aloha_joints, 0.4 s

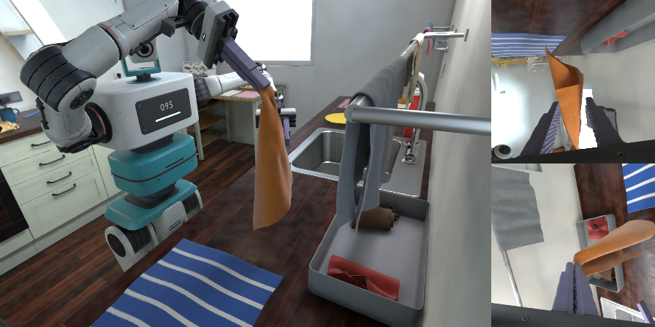R joints 121 21 -72 98 -105 102 1, 517 -58 1330, 75 1 -66, -63 32 -71, 2. L joints 111 77 -121 128 4 10 -99, 464 106 1139, 49 -85 -17, 87 50 -1, 45. Torso joints 397. Base. Camera 823 -566 1444, -52 73 -44, 83 55 -6
[1.929, 1.347, -2.106, 2.239, 0.073, 0.172, -1.722, 0.35, 2.116, 0.366, -1.262, 1.707, -1.829, 1.787, 0.020, 0.01, 0.397, 0.000, 0.000, 0.000]

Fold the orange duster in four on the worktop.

[1.870, 1.284, -2.037, 2.289, 0.106, 0.023, -1.733, 0.35, 2.255, 0.293, -1.451, 1.633, -1.753, 1.808, 0.219, 0.02, 0.398, 0.000, 0.000, 0.000]
